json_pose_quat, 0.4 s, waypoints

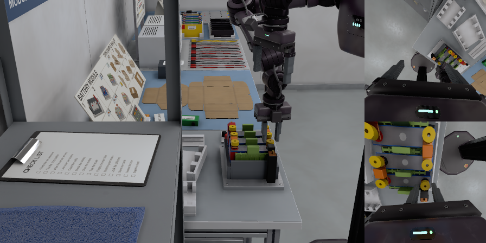R 381 -130 151, 0 0 -100, -91 41 0, 32. L 511 -6 439, 0 0 -100, 0 -100 0, 110. Base. Camera 1296 849 829, -46 -78 -42, -86 51 -2
{"right": {"position": [0.381, -0.130, 0.151], "rotation": [0.001, 0.543, -0.839, 0.000], "gripper": 0.032}, "left": {"position": [0.511, -0.006, 0.439], "rotation": [0.001, -1.000, 0.001, 0.001], "gripper": 0.110}, "base": [0.000, 0.000, 0.000]}

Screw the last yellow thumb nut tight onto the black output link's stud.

{"right": {"position": [0.381, -0.130, 0.144], "rotation": [0.001, 0.617, -0.787, -0.001]}, "left": {"position": [0.511, -0.005, 0.439]}}
